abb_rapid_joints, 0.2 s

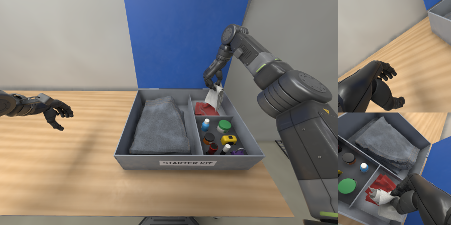R joints 104 16 -77 28 93 -101 -72, 631 -232 218, -2 -41 -91, 4 91 -41, 0, tips 13 38 123, 22 48 125, 3 49 127, -13 48 122, -28 49 109. L joints 107 89 -91 114 73 -69 37, 449 445 167, 0 0 -100, -99 -17 0, 59, tips 15 -10 124, 21 -84 125, 4 -84 126, -12 -85 122, -28 -87 109. Torso joints 234. Base. Head 0 38. Camera 127 2 526, 72 0 -69, 0 -100 0
T_ROB_R: MoveAbsJ [104.4,15.8,-76.5,28.4,92.8,-101.5,-72.2], vmax, fine, tool0;
T_ROB_R: g_MoveTo 0.0;
T_ROB_R: Set_thumb [12.7,38.5,123.2];
T_ROB_R: Set_index [21.6,48.0,124.9];
T_ROB_R: Set_middle [3.3,49.4,126.5];
T_ROB_R: Set_ring [-12.9,47.5,122.1];
T_ROB_R: Set_little [-28.0,49.4,109.3];
T_ROB_L: MoveAbsJ [106.8,88.9,-91.3,113.8,72.6,-68.7,37.4], vmax, fine, tool0;
T_ROB_L: g_MoveTo 59.4;
T_ROB_L: Set_thumb [14.9,-9.8,124.2];
T_ROB_L: Set_index [21.4,-84.0,125.3];
T_ROB_L: Set_middle [4.1,-84.3,125.5];
T_ROB_L: Set_ring [-12.4,-84.7,121.6];
T_ROB_L: Set_little [-27.7,-87.0,109.4];
Set_torso [233.8];
Set_base [0.0,0.0,0.0];
Set_head [0.1,38.1];

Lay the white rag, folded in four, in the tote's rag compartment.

T_ROB_R: MoveAbsJ [104.1,14.9,-78.6,25.4,89.7,-101.3,-75.7], vmax, fine, tool0;
T_ROB_R: g_MoveTo 0.5;
T_ROB_R: Set_thumb [22.5,82.6,94.1];
T_ROB_R: Set_index [17.2,20.6,109.0];
T_ROB_R: Set_middle [5.8,32.8,116.6];
T_ROB_R: Set_ring [-12.9,47.4,122.1];
T_ROB_R: Set_little [-27.9,49.3,109.3];
T_ROB_L: g_MoveTo 59.6;
T_ROB_L: Set_thumb [14.9,-9.6,124.1];
T_ROB_L: Set_index [21.4,-84.2,125.3];
T_ROB_L: Set_middle [4.1,-84.5,125.6];
T_ROB_L: Set_ring [-12.4,-84.5,121.6];
T_ROB_L: Set_little [-27.9,-86.7,109.3];
Set_head [0.2,38.0];
